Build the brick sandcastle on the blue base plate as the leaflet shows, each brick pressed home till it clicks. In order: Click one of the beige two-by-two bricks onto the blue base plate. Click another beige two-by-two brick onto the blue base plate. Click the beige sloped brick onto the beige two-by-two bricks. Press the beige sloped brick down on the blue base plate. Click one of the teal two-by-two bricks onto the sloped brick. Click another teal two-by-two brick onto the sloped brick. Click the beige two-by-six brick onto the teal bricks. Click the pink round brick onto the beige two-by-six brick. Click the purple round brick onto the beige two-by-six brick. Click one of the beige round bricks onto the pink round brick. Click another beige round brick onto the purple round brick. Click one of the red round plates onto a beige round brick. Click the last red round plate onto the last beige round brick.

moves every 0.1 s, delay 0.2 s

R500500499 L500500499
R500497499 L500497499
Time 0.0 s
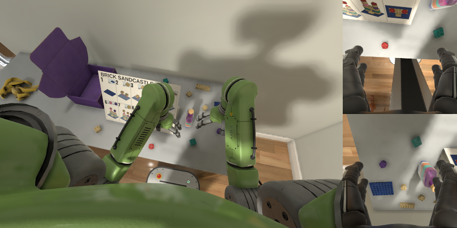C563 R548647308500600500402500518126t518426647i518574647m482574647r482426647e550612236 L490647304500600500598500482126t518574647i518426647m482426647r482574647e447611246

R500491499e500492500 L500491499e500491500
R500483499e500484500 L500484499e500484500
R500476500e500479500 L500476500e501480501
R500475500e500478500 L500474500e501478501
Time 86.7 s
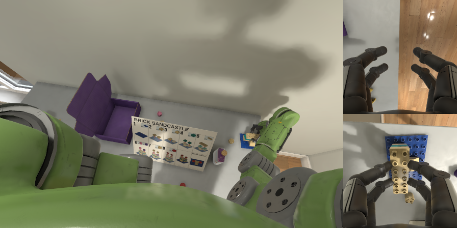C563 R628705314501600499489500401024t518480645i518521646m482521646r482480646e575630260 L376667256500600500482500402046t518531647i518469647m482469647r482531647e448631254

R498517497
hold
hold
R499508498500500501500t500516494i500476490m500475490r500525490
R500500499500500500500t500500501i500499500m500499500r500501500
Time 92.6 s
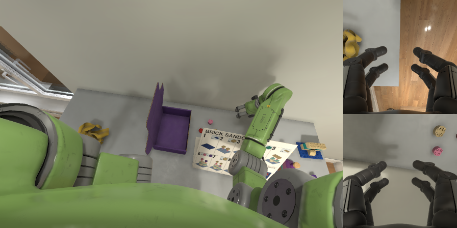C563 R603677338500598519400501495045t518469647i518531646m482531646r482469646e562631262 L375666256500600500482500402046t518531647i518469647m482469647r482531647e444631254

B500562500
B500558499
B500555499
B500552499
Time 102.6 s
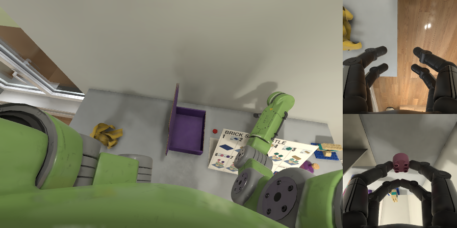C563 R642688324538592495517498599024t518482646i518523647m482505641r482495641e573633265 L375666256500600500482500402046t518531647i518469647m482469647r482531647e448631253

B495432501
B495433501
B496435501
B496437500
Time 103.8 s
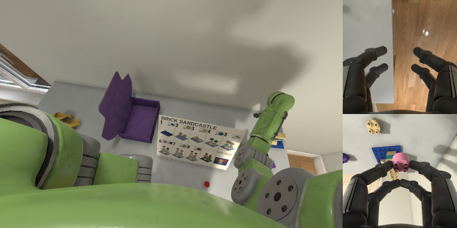C563 R641688324538592495517499599024t519482646i518523647m482505641r482495641e571633266 L375666256500600500482500402046t518531647i518469647m482469647r482531647e446631253

B499477501
B499483500
B499490500
hold
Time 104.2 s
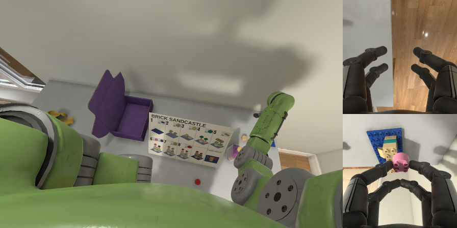C563 R641688325538592495517498599024t519482646i518523647m482505641r482495641e571633266 L375666256500600500482500402046t518531647i518469647m482469647r482531647e446631253

hold
hold
Rt499531484i501453471m500472481r500528481
hold
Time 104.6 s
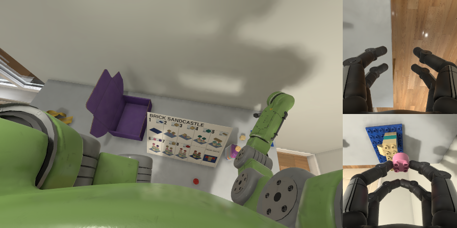C563 R642688324538592495517498599024t519482646i518523647m482505641r482495641e572633265 L375666256500600500482500402046t518531647i518469647m482469647r482531647e447631253

hold
R502502492
R502503486500499500500
R502506484501498500500
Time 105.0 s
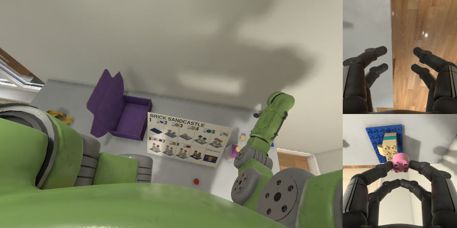C563 R642688323538592495517499599024t518482646i518523647m482505641r482495641e572634265 L375666256500600500482500402046t518531647i518469647m482469647r482531647e447631253

R502509486501497500500
R501511491
R501510496
R500506499
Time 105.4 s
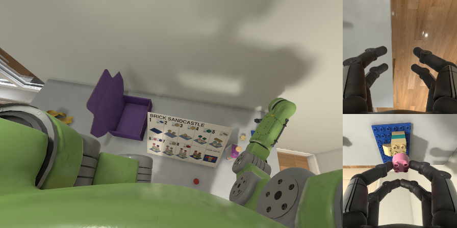C563 R643692318538592497514498599024t518482646i518523647m482505641r482495641e571636261 L375666256500600500482500402046t518531647i518469647m482469647r482531647e447631253

hold
hold
Rt500530485i501453472m500473482r500527482
hold
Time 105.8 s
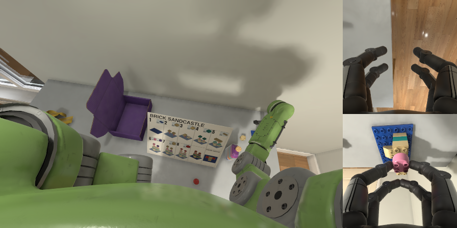C563 R643694318538592497514498599024t518482646i518523647m482505641r482495641e570636260 L375666256500600500482500402046t518531647i518469647m482469647r482531647e447631253

hold
R499503500500499500500
R498507500
R499507500
R499506499i501454473m500474483r500526483
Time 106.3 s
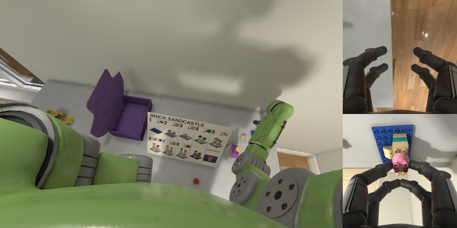C563 R642695318538592497513498599024t518482646i518522647m482505641r482495641e570636260 L375666256500600500482500402046t518531647i518469647m482469647r482531647e447631253

R500505499
R500505499
R500507498
R499510498t500529485
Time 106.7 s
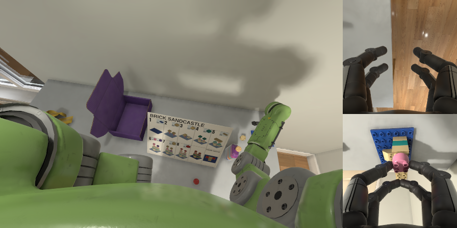C563 R642698318538592497513498599024t518482646i518522647m482505641r482495641e570637260 L375666256500600500482500402046t518531647i518469647m482469647r482531647e447631253

R498513498
R498515498
R498514497t501530485i500454472m500473482r500527482
Rt501533482i500453473m500471481r500529481
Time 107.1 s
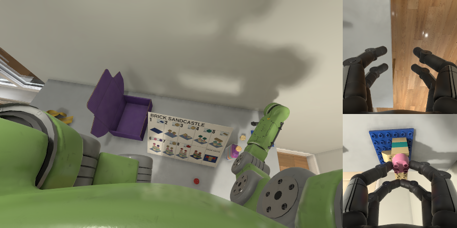C563 R643699319539592498513497599024t517482646i518522646m482505641r482495641e571637261 L376667256500600500482500402046t518531647i518469647m482469647r482531647e448631254

Ri500452472m500471480r500529480
Rt501533482
R499512497t501526488i500461482m500477486r500523486
R499506498t500509497i500485496m500491496r500509496
R500500499500500500500t500499500i500500501m500500501r500500501
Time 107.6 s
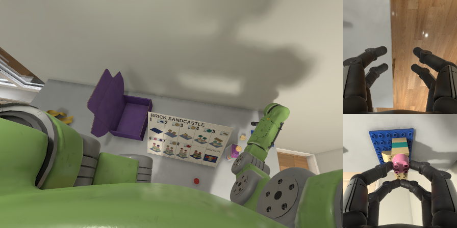C563 R643699319539592498513497599024t518483646i518523646m482505641r482495641e571637261 L376667256500600500482500402046t518531647i518469647m482469647r482531647e448631254

R500500499t500499500i500501500m500501500r500499500
R500500499t500499499m500501499r500499499
Rt500499500i500501499m500501499r500498499
Rt500495500i500505500m500508501r500492501
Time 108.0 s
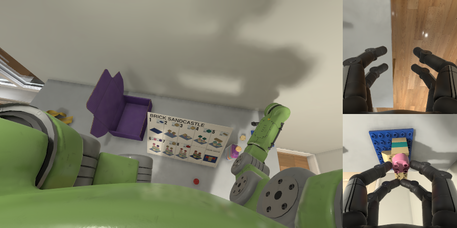C563 R642699318538592498513497599029t518480646i518525647m482507642r482493642e570637260 L375666256500600500482500402046t518531647i518469647m482469647r482531647e447631253

Rt501487500i500511499m500519503r500481503
Rt501489501m500520504r500480504
Rt501495500i500504500m500515503r500484503
Ri500499500m500508501
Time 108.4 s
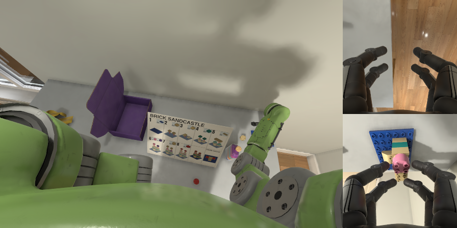C563 R642699318539592498513497599048t518469646i518533646m482522645r482478645e570637260 L375666256500600500482500402046t518531647i518469647m482469647r482531647e447631253

Rt500501500i500496500m500504501r500496501
Ri500497500
R500498499
R500491499m500501500r500499500
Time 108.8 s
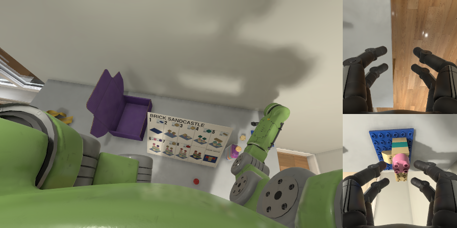C563 R642699318539592498513497599046t519469646i518532646m482530647r482470647e570637260 L375666256500600500482500402046t518531647i518469647m482469647r482531647e447631253

R500482498
R499477491500499502500
R497477482500498505500
R497483469500495510500
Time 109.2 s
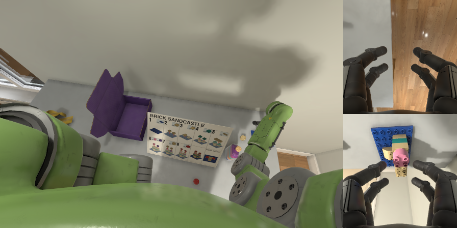C563 R642693317538593498512497599046t518469647i518531646m482531647r482469647e569637259 L375666256500600500482500402046t518531647i518469647m482469647r482531647e447631253

R497491457500493515500
R497499450500490518500
R498505450499488519500
R498511451498487516500
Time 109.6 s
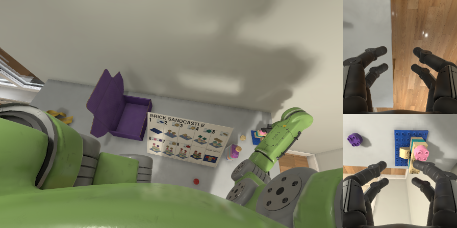C563 R640688301520598502502497600046t518469647i518531646m482531647r482469647e569637251 L375666256500600500482500402046t518531647i518469647m482469647r482531647e447631253

R496515454497488511500
R495519460497490507500
R495520469498493503500
R496518480499497502500
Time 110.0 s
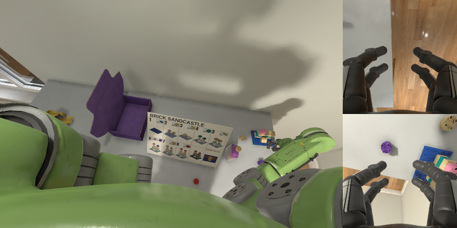C563 R638694282502600501485499599046t518469647i518531646m482531647r482469647e569637246 L375666256500600500482500402046t518531647i518469647m482469647r482531647e447631253

R499514490499499501500
R500508497
hold
hold
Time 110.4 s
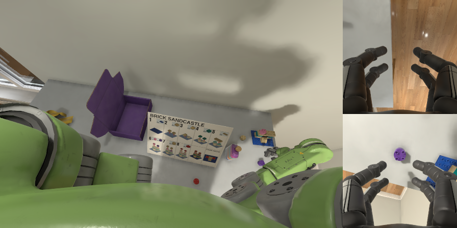C563 R637701277500600500482500598046t518469647i518531646m482531647r482469647e568638244 L375666256500600500482500402046t518531647i518469647m482469647r482531647e447631253

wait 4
R499500500
hold
R500500500
hold
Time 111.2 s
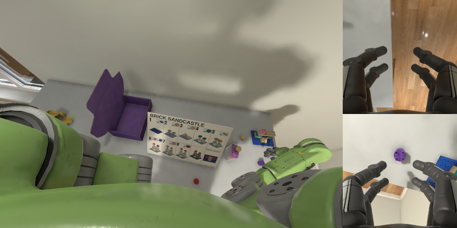C563 R637701277500600500482500598046t518469647i518531646m482531647r482469647e567638244 L375666256500600500482500402046t518531647i518469647m482469647r482531647e447631253

hold
R500511500
R500522500
R499529500
R499530499
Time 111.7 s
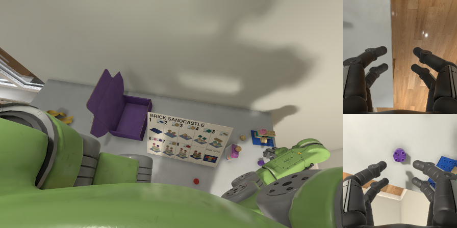C563 R637705277500600500482500598046t518469647i518531646m482531647r482469647e568639244 L375666256500600500482500402046t518531647i518469647m482469647r482531647e447631253

R500524499
R500515499
R499507500
hold
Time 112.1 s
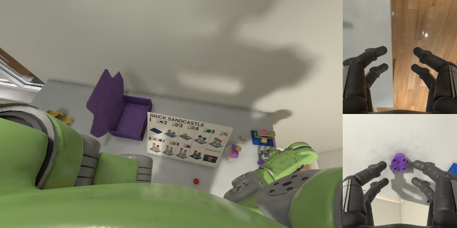C563 R637715277500600500482500598046t518469647i518531646m482531647r482469647e569640244 L375666256500600500482500402046t518531647i518469647m482469647r482531647e447631253

hold
Rt500503500i500497500m500497500r500503500
Rt500508500i500492500m500492500r500509500
Rt500512500i500488500m500488500r500512500
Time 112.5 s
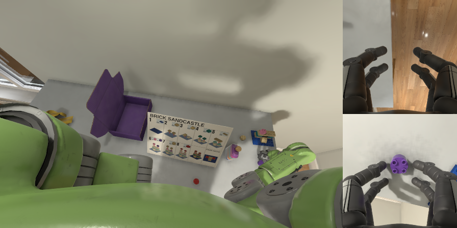C563 R637716277500600500482500598045t518470647i518531646m482531647r482470647e569640244 L375666256500600500482500402046t518531647i518469647m482469647r482531647e447631253

Rt500512500i500488500m500488500r500512500
Rt500502500i500498500m500498500r500502500
Rt500512495i500482493m500484493r500516493
Rt500524488i500465482m500469483r500531483
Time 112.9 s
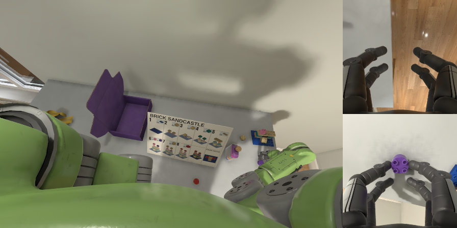C563 R637716277500600500482500598028t518479647i518523647m482519647r482481647e569640244 L375666256500600500482500402046t518531647i518469647m482469647r482531647e447631253

Rt500532482i500455472m500460474r500540474
Ri500457474m500473483r500527482
Rt500532483i500454472m500473483r500527483
hold
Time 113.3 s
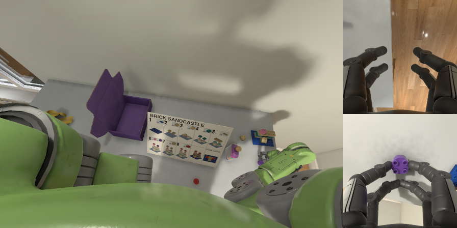C563 R637716277500600500482500598024t518481645i518522646m482505640r482495640e568640244 L375666256500600500482500402046t518531647i518469647m482469647r482531647e447631253

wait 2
R500490500
R502479502
R507470511500502501500
R513467522500504502500
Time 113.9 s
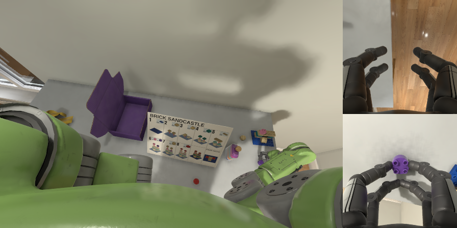C563 R637713277500600500482500598024t518481645i518522646m482505640r482495641e568640244 L375666256500600500482500402046t518531647i518469647m482469647r482531647e447631253

R519467532500506502500
R522471537500508502500
R523474540500511501500
R523476541500512501500
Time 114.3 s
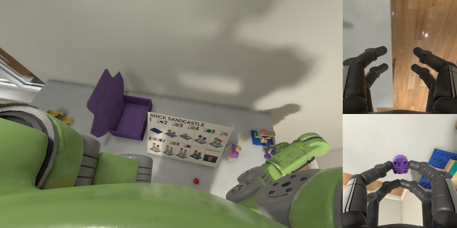C563 R643700288499600500489500599024t518481645i518522646m482505640r482495641e579635252 L375666256500600500482500402046t518531647i518469647m482469647r482531647e447631254

R522480542501511500500
R521486543501509498500
R519496538501507498500
R516505530501504498500
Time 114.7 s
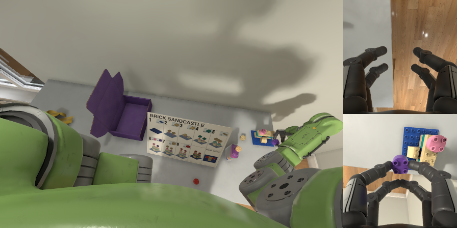C563 R653691306498600500505500600024t518481645i518522646m482505640r482495641e592625264 L375666256500600500482500402046t518531647i518469647m482469647r482531647e447631253

R510511517501502499500
R504512507
R500508501
R499503499501500499500
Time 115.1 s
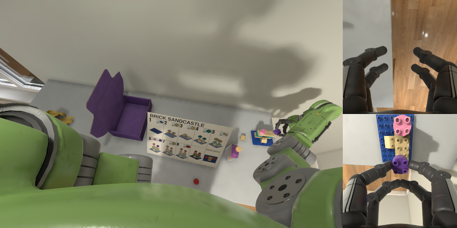C563 R659694316499600500511500599024t518481645i518522646m482505640r482495641e599618271 L375666256500600500482500402046t518531647i518469647m482469647r482531647e447631253

hold
hold
R499503499
R499507499
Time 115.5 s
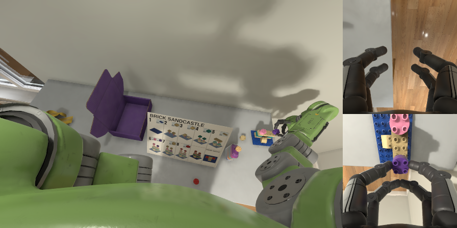C563 R659696317500600501511499599024t518481645i518522646m482505640r482495641e598619271 L375666256500600500482500402046t518531647i518469647m482469647r482531647e447631253

R499508499500501500500
R500505500
R499504499
R499504499
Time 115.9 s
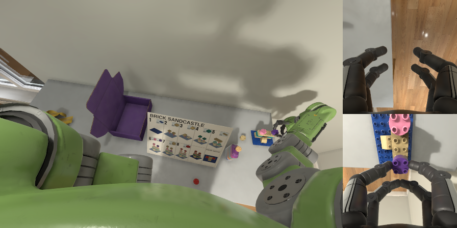C563 R659698317499600501512499599024t518481645i518522646m482505640r482495641e599618272 L375666256500600500482500402046t518531647i518469647m482469647r482531647e447631253

R498507499
R498510499
R498513498
R498514498
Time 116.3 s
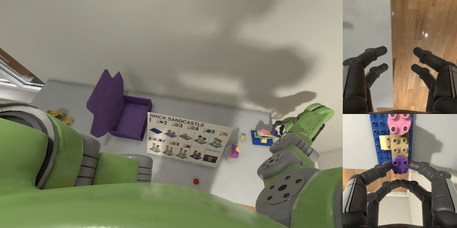C563 R659700317500600501512499599024t519481645i518522646m482505640r482495641e600618272 L375666256500600500482500402046t518531647i518469647m482469647r482531647e447631253

R497514497
hold
hold
R498506498500500500500t500517493i500474490m500485492r500515492
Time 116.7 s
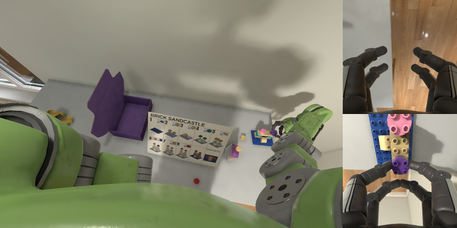C563 R660701318500600502512498599024t519482645i518522645m482505640r482495641e602617273 L376667256500600500482500402046t518531647i518469647m482469647r482531647e448631254

R499500499t500500501i500499500m500499500r500501500
R499500499t500499500i500500501m500501500r500499500
R499500499t500498500i500501500m500501500r500499500
R498500499500500499500t500499499i500501500m500501499r500499499
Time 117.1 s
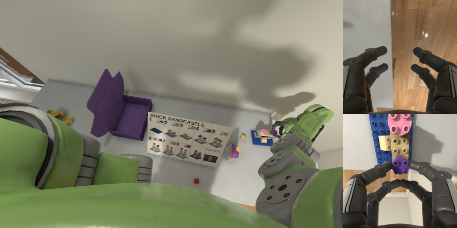C563 R659701317499600502512498599027t518480646i518523646m482506641r482494642e599619272 L375666256500600500482500402046t518531647i518469647m482469647r482531647e447631253

Rt500498500i500502500m500502500r500498500
R499499499t500491500i500508500m500515503r500484503
Rt500490501i500510500m500519504r500481504
R500499499t500493501i500507500m500518504r500482504
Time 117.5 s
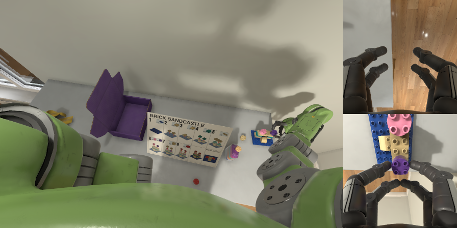C563 R659701317500600502512498599032t518478646i518525646m482509641r482492641e599619271 L375666256500600500482500402046t518531647i518469647m482469647r482531647e447631253

Ri500501500m500512503r500488503
hold
Rr500496501
Rm500502500
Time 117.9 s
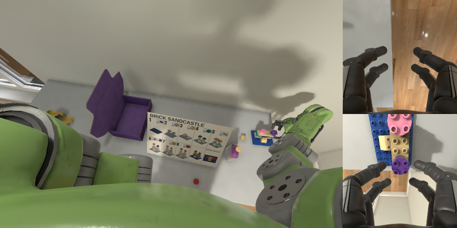C563 R659701317500600502512498599047t518469647i518533646m482528646r482472646e599619271 L375666256500600500482500402046t518531647i518469647m482469647r482531647e447631253

hold
R499499499
hold
R499498499
hold
R499499499
hold
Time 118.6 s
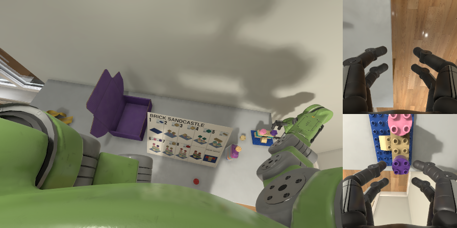C563 R659701317500600502512498599046t518469647i518531647m482531646r482469647e598619271 L375666256500600500482500402046t518531647i518469647m482469647r482531647e447631253

R499494499
R499483500
R493476499
R481476498500499500500
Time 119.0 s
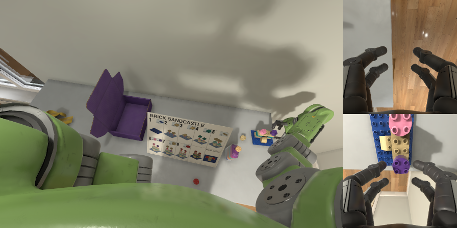C563 R659698317500600502512498599046t518469647i518531647m482531646r482469647e598620270 L375666256500600500482500402046t518531647i518469647m482469647r482531647e447631253

R466482497499496500500
R453489497499493500500
R445499497499490500500
R443507496499486500500
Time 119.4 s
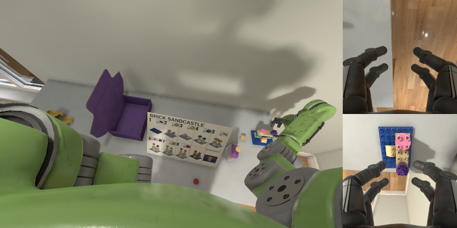C563 R646690316501600502506498600046t518469647i518531647m482531646r482469647e586628266 L375666256500600500482500402046t518531647i518469647m482469647r482531647e447631253

R447514496498485501500
R453519497498487501500
R465521498499490501500
R480519498
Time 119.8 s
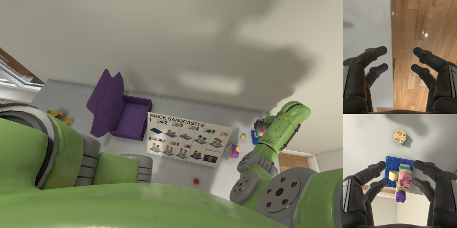C563 R625695315501600500487500599046t518469647i518531647m482531646r482469647e572635259 L375666256500600500482500402046t518531647i518469647m482469647r482531647e447631253

R491513499500498501500
hold
hold
hold
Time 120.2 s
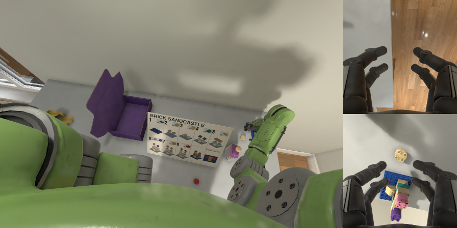C563 R619701315500600500482500598046t518469647i518531647m482531646r482469647e568637257 L375666256500600500482500402046t518531647i518469647m482469647r482531647e447631253

hold
hold
R500511500
R500523501
R500530501
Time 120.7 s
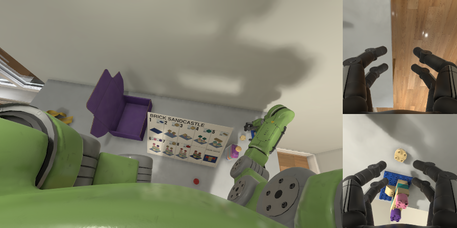C563 R619702315500600500482500598046t518469647i518531647m482531646r482469647e569637257 L375666256500600500482500402046t518531647i518469647m482469647r482531647e447631253

R500530500
R500524499
R500515499
R500507499
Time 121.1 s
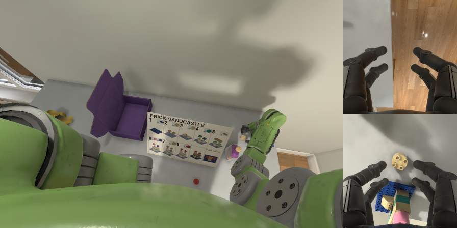C563 R619714316500600500482500598046t518469647i518531647m482531646r482469647e570638258 L375666256500600500482500402046t518531647i518469647m482469647r482531647e447631253

R500501499
hold
Rt500503500i500497500m500498500r500503500
Rt500508500i500492500m500492500r500509500
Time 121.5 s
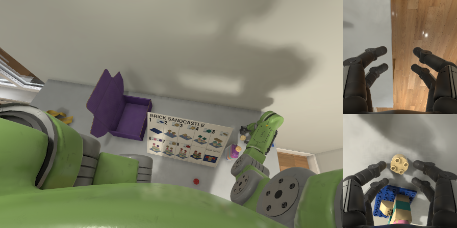C563 R619716316500600500482500598046t518469647i518531647m482531646r482469647e570638258 L375666256500600500482500402046t518531647i518469647m482469647r482531647e447631253

Rt500512500i500488500m500488500r500512500
Rt500512500i500488500m500488500r500512500
Rt500505500i500489500m500490500r500506500
Rt500499500i500501500m500495500r500506500
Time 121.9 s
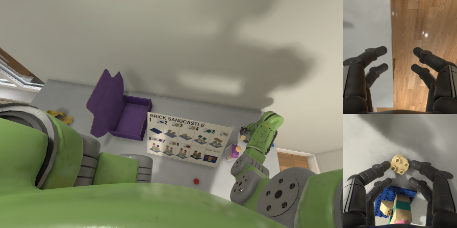C563 R619716316500600500482500598028t518479647i518523647m482521647r482480647e570638258 L375666256500600500482500402046t518531647i518469647m482469647r482531647e447631253

Rt500508497i500490496m500493497r500508497
Rt500522491i500472488m500477489r500525488
Rt500533483i500457476m500464477r500537476
Rt500535481i500453471m500466476r500534475
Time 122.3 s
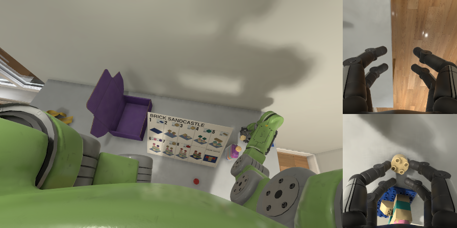C563 R619716316500600500482500598026t519480647i518522647m482510643r482491644e570638258 L375666256500600500482500402046t518531647i518469647m482469647r482531647e447631253

Rm500470480r500530479
hold
hold
Rt500533482i500452471
hold
R500500499
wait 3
R500490500
R502479500500499500500
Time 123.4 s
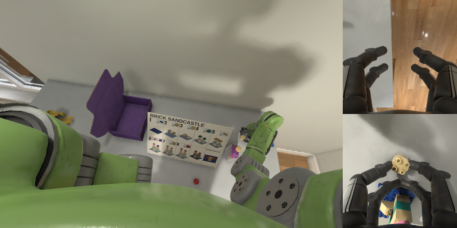C563 R619716316500600500482500598024t519481646i518522647m482505641r482496641e570638258 L375666256500600500482500402046t518531647i518469647m482469647r482531647e447631253

R508467502500497502500
R514460503500495503500
R521456505500492503500
R526458504499490502500
